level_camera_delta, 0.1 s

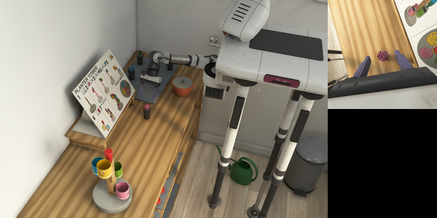R -50 1230 1524, -21 87 -45, -91 -1 41, 68. Base. Camera 2164, 2 66 75, 100 -4 0

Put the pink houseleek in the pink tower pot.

R501504499500500500500 B500500500
